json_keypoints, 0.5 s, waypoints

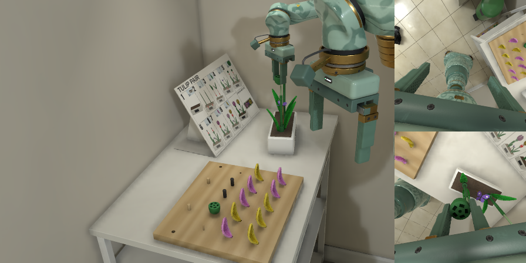R 165 -626 288, 0 0 -100, 6 -100 0, 33. L 445 64 471, 0 0 -100, 0 -100 0, 110. Base. Camera 826 552 817, -25 -85 -47, -94 33 -10
{"right": {"points": [164.7, -626.2, 408.4, 163.2, -599.1, 288.5, 166.4, -652.4, 288.3]}, "left": {"points": [445.3, 63.8, 591.0, 445.2, -1.2, 471.0, 445.1, 128.8, 471.0]}, "base": [0.0, 0.0, 0.000]}

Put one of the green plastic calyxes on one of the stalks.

{"right": {"points": [147.9, -641.3, 402.3, 147.4, -616.0, 282.4, 148.6, -665.7, 282.2]}, "left": {"points": [445.8, 63.9, 590.9, 445.7, -1.1, 470.9, 445.5, 128.9, 470.9]}}
